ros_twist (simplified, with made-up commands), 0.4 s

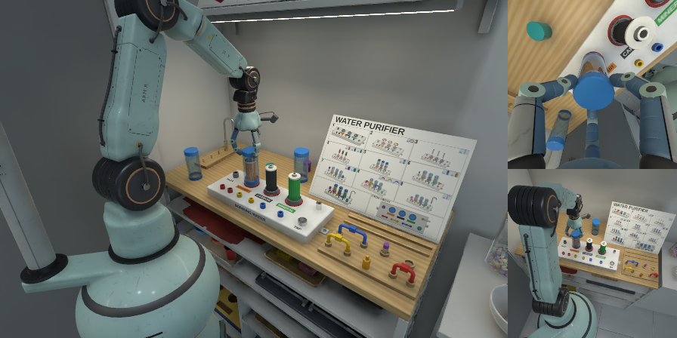R 304 -305 170, 0 -1 -100, -78 62 0, 51, tips 0 -32 146, 30 18 146, -29 17 146. Base. Camera -599 -226 591, 87 -9 -48, -13 -99 -5

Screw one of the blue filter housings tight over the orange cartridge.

twist: {linear: {x: -0.002, y: 0.002, z: -0.002}, angular: {x: 0.00, y: 0.00, z: 0.70}}
gripper: {position: 0.061}
thumb: {thumb_x: 0.000, thumb_y: -0.057, thumb_z: 0.015}
index: {index_x: 0.067, index_y: 0.035, index_z: 0.021}
middle: {middle_x: -0.061, middle_y: 0.035, middle_z: 0.019}
cmd_vel: {linear: {x: 0.000, y: 0.000}, angular: {z: 0.000}}
